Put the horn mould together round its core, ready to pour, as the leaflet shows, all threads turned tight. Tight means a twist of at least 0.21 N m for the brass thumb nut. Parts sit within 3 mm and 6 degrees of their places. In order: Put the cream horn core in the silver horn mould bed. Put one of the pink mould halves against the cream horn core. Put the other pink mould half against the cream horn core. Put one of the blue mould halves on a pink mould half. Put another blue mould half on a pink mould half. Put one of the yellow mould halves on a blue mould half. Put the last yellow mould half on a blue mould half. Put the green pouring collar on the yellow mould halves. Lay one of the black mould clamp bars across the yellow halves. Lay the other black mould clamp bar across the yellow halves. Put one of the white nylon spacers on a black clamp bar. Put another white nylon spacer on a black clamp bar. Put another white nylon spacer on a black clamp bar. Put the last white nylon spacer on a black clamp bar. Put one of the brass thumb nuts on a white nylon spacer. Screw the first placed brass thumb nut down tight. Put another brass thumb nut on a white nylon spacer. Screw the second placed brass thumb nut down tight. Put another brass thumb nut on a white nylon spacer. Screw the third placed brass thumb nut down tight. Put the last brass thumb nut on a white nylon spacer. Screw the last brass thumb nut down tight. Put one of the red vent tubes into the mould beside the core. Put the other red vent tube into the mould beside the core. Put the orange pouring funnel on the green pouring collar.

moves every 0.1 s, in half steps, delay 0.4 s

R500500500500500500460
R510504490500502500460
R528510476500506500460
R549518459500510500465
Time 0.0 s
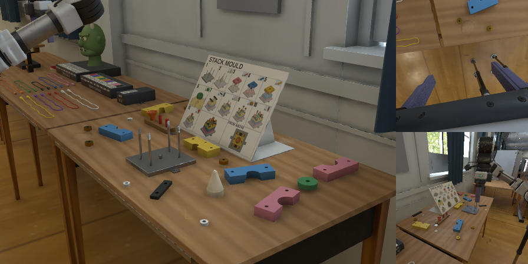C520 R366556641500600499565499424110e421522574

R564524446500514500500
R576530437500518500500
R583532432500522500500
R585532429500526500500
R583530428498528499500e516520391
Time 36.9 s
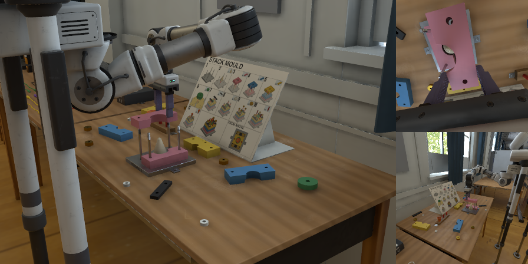C520 R470608588499600500442499581055e523534516

R498522499
R500520500
R500516500
R500510500
R500504500
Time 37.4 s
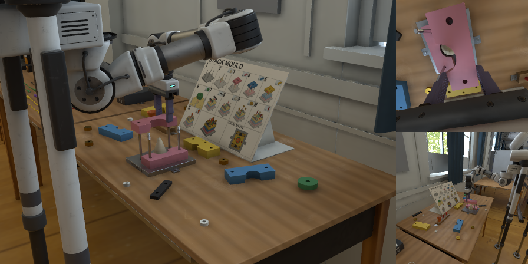C520 R470613588499600500442499581055e524536517

hold
hold
R500520500
R500544500
R500554500
R500552500
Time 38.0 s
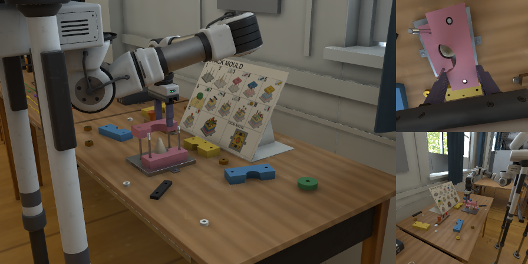C520 R470615588499600500442499581055e524537517

R500552500
R500550500
R500534500
R498516499
R500504500
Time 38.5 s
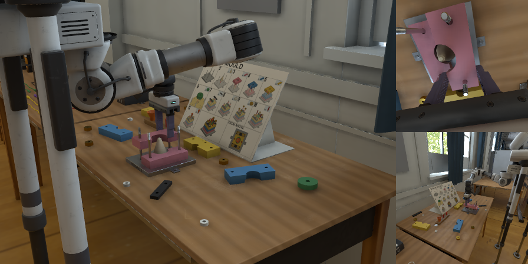C520 R470627588499600500442499581055e524544520

R500500500
hold
hold
R500500500500500500510
R500500500500500500506
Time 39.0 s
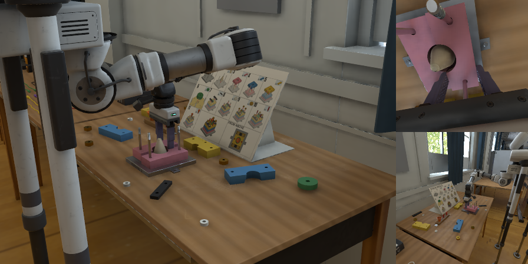C520 R470634588499600500442499581055e524546521

hold
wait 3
R500494500
R500484500
R500460500
R500432500
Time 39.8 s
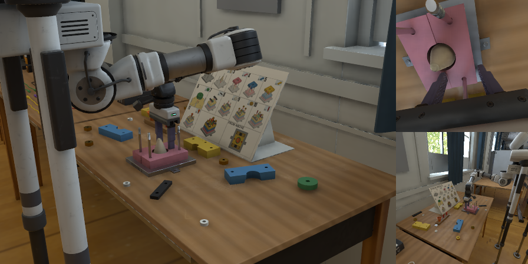C520 R470634588499600500442499581061e524546521

R500408500
R498398499
R512416491e499466472
R536452480500504500500
R562486465500506500517
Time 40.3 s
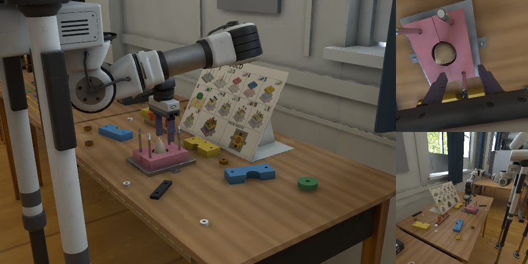C520 R470623589499600500442499581061e524539518

R578510454500510500500
R586524450497512500500
R589528450498512499500
R590526448500514500500
R589526447500516500500
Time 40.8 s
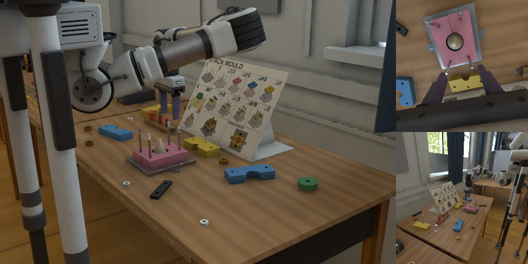C520 R479609583499600501444499583061e526534504

R590526448498516499500
R590526448498516499500
R588526449500516497500
R588526449500514497500
R588528449500514500500
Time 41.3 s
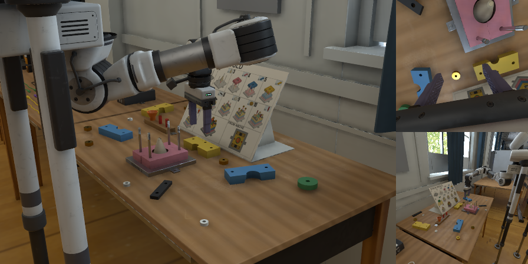C520 R502616570499600500456499590078e528538483

R588530449500514500500
R582530452498510499500
R570528458500508497500
R553526470501506498500
R535524481500504500500
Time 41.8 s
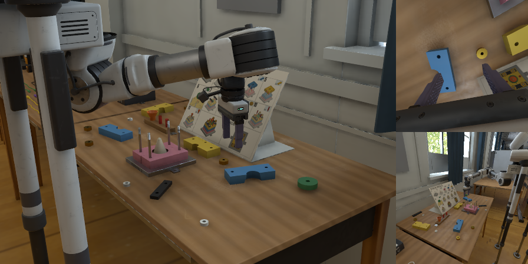C520 R526623557499600500468500595078e526542468

R517516491
hold
R501502498
hold
R500500500
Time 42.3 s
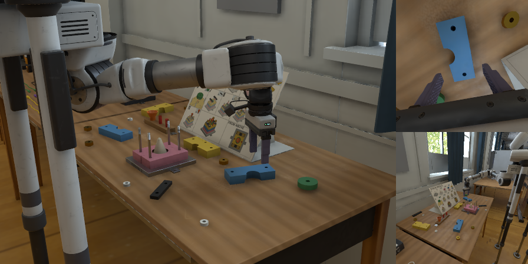C520 R540630549499600500474500597078e525545463

R499506502
R498520503e503516502
R496534505e505524504
R498538503e505524506
R499536502
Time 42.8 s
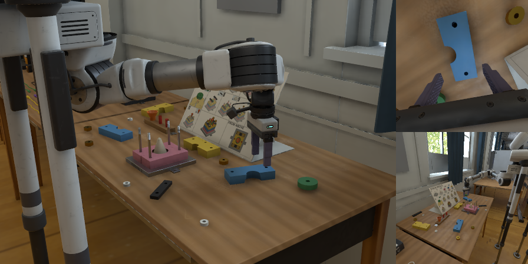C520 R541631549500600500474500597078e525546463

R498530499
R500522500
R500514500
R500508500
hold
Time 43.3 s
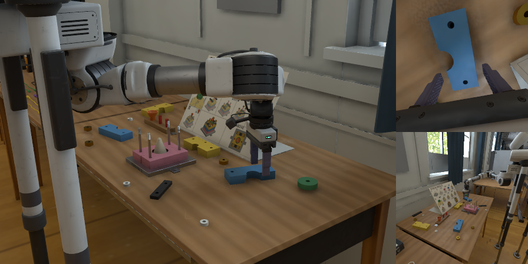C520 R540640549500600500474500597078e526551465

hold
R500500500500500500460
R500500500500500500460
R500500500500500500460
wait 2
R500500500500500500460
R500500500500500500460
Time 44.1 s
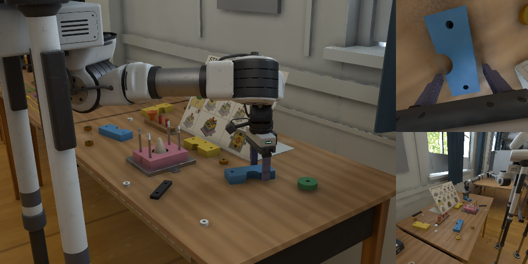C520 R540642549500600500474500597078e526552465

R500500500500500500490
R500500500500500500490
R500500500500500500490
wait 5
R500488500
R497474500
R479450504500498500500
R457428510500494500500
R438422515500490500500
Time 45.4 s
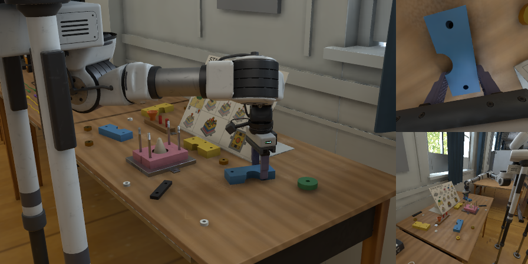C520 R540642549500600500474500597055e526552465

R424426517499490502500
R417432519499488502500
R414436522499486502500
R412440526500486500500
R410444529502484501500
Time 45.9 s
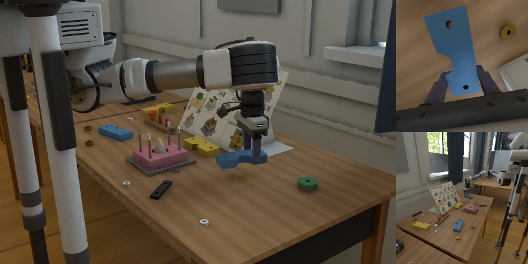C520 R532628551500600500470500595055e525544464

R408452538500484503500
R409460546499484502500
R410470554499486502500
R412480561502486501500e508494592
R416490566502486501500e506502600
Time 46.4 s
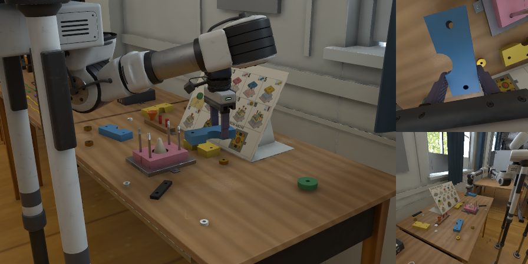C520 R507610557500600500457500590055e524532472

R419498569500488500500
R428506563499490502500
R440510552500492500500
R460514535502496501500
R477516520502498501500
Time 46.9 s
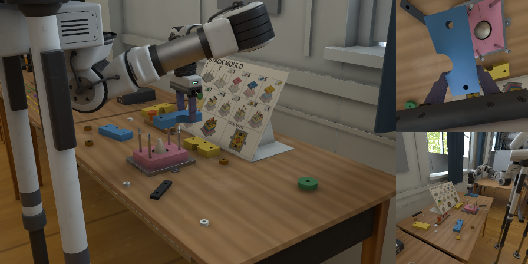C520 R484605572500600500446501584055e525530497

R490510510
R498502503
hold
hold
hold
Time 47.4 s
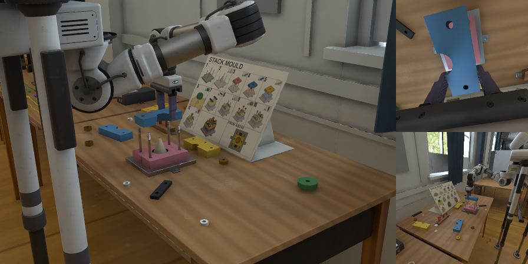C520 R472608583500600499442501581055e524531511

R493502510
R487506517
R484506521501500498500
R487506517
R490504513
R497506508
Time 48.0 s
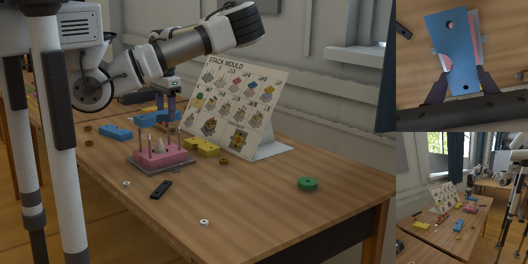C520 R471609584500600500442500581055e523531513

R499508504
R499512502
R498516499
R498520499
R500522500
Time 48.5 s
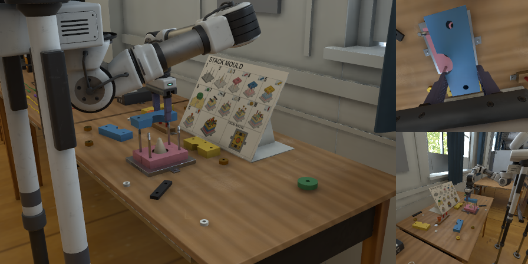C520 R469610587501600500442500581055e522532517

R500520500
R500514500
R500510500
hold
hold
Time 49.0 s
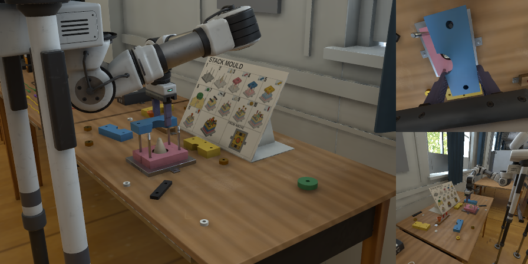C520 R469616588501600500442500581055e523535519

hold
R500524500
R500548500
R500560500
R500556500
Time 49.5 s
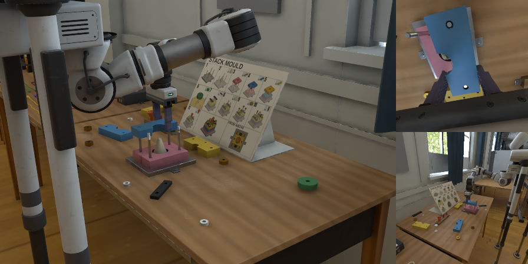C520 R469618588501600500442500581055e523535519

R498538499
R499518502
hold
hold
hold
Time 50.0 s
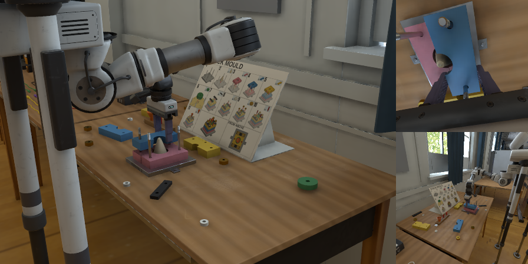C520 R469630588501600500442500581055e523542522

R498500499500500500510
R498500499500500500506
hold
hold
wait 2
R502492501
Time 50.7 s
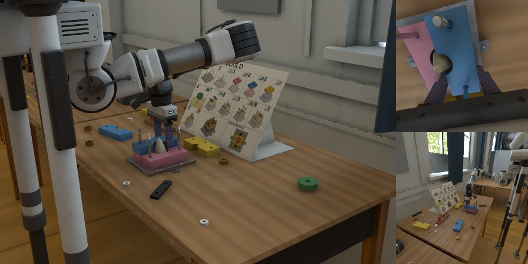C520 R469632588501600500442500581061e523542522

R502480501
R500456500
R498426499
R500404500
R499396502
R481424521500488500500
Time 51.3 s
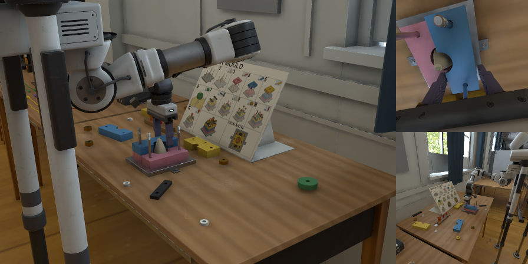C520 R469629588501600500442500581061e523540521

R452476552500470500500
R430516575497452500517
R425530581498440499500
R425530581500430500500
R426528579500424500500
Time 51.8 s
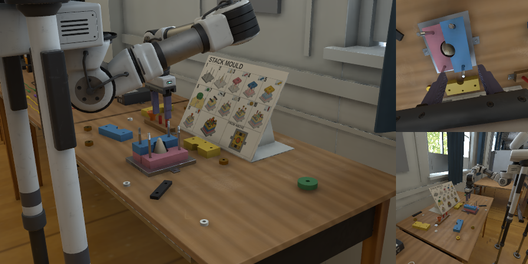C520 R466607591501600501437500578061e520531523

R426528582500418500500
R426530582500416500500
R425530581502416501500
R426528579502418501500
R428530581502422501500
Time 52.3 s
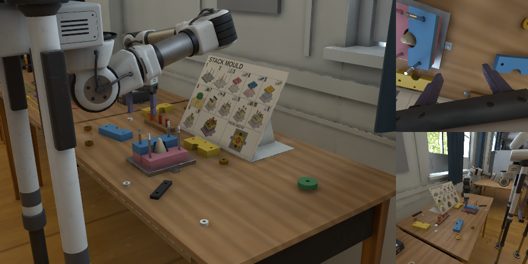C520 R446614612501600499404501528078e506541550

R428532581503426500500
R433532574503438500500
R443532564500452500500
R458530548500466500500
R473526532503478500500
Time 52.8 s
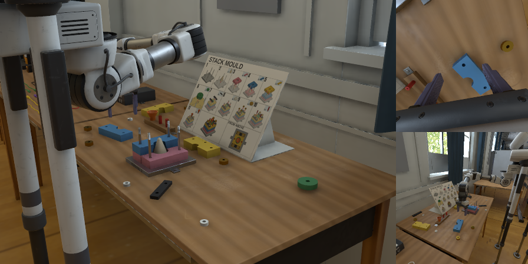C520 R427622633500600499411500455078e485551569

R485518519503490500500
hold
hold
hold
R502516501
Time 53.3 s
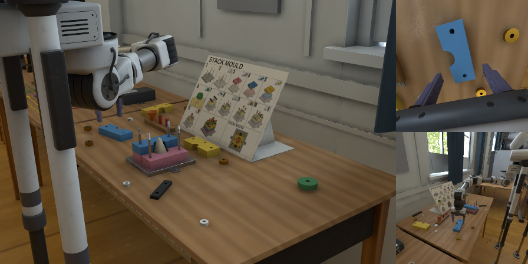C520 R414630646500600500431500427078e470557576

R502532501
R503540500
R502534501
R500524500
R500516500
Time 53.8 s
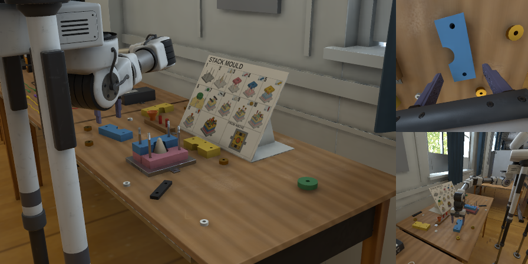C520 R414632646500600500431500427078e470559577

hold
hold
R500500500500500500460
R500500500500500500460
R500500500500500500460
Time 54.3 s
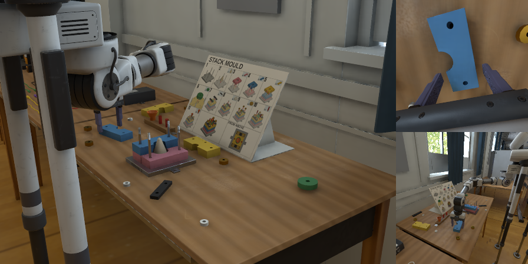C520 R414639646500600500431500427078e469562577

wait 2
R500500500500500500460
R500500500500500500460
R500500500500500500490
R500500500500500500490
R500500500500500500490
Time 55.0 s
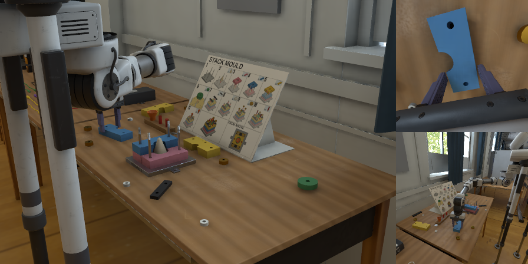C520 R414639646500600500432500427055e469562577

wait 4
R500488500
R502472497500498500500
R509448479500490500500
R514432455500480500500
R522426436500472500500
R526432424498466499500
R526436417498460499500
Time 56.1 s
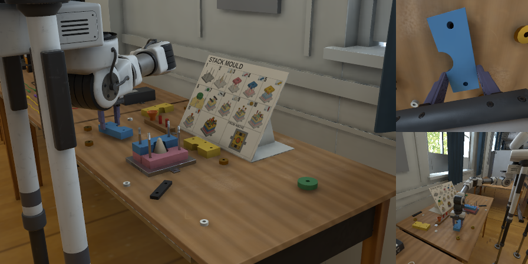C520 R415636646500600500432500426055e470561577

R528440415498456499500
R532442413497452500500e566474450
R537446412497450500500e564476446
R541452411498448499500e564476440
R546458411498448499500
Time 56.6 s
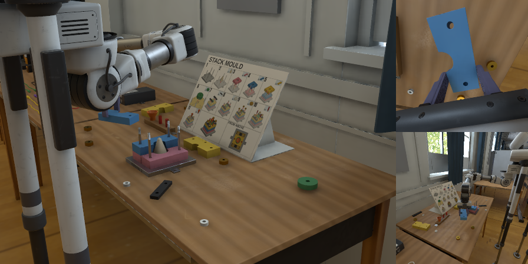C520 R422616625500600501461501408055e490547566

R553466412498448499500
R559474414497448500500
R565482416498450499500
R571488418498452499500
R574496421498456499500
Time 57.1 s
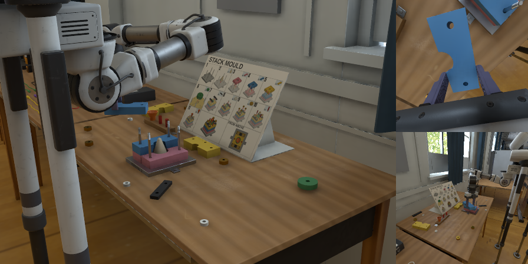C520 R433605602500600501506501400055e507541549

R574502423497462500500
R567506433498470499500
R556510444498476499500
R538514461498484499500
R523516477500490500500
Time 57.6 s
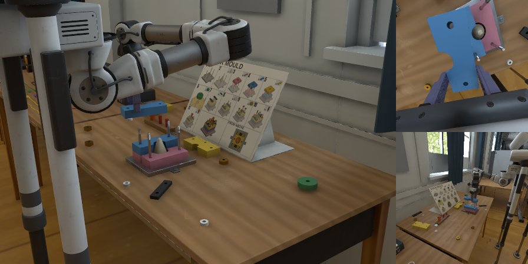C520 R452602581500600500546500411055e523543525

R510510490
hold
hold
hold
hold
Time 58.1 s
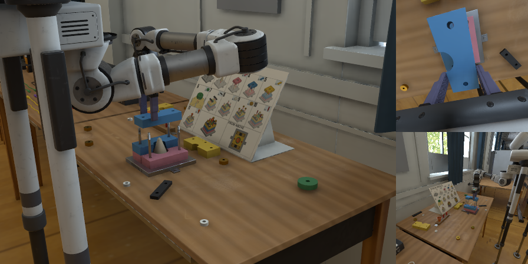C520 R461606572500600500558500418055e527546511

R507502490
R512506481
R514506478499500502500
R515506481
R511506486
R506506492
R502508497
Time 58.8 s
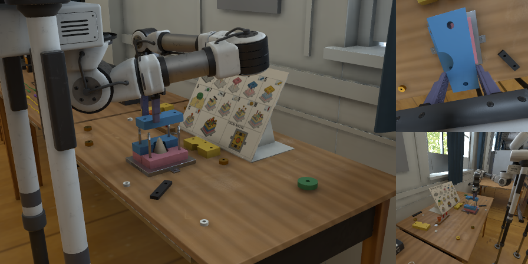C520 R462607570500600500558500418055e528547507

R500512500
R500516500
R500520500
R500522500
R500520500
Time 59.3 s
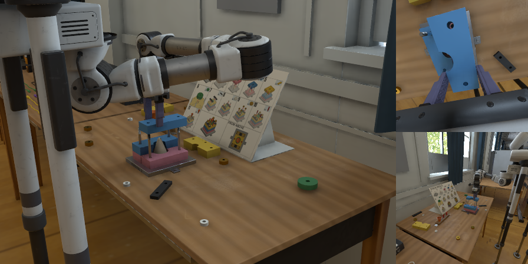C520 R464609567499600499558500418055e529549504

R500514500
R500510500
hold
hold
hold
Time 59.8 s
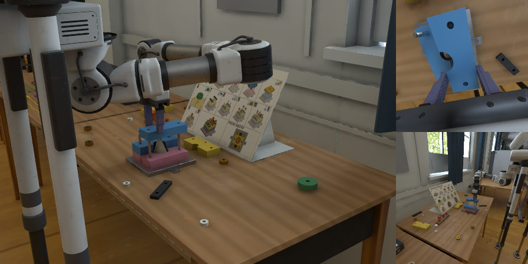C520 R464614567499600499558500418055e529551504

R500520500
R500542500
R501552498
R500546500
R500532500
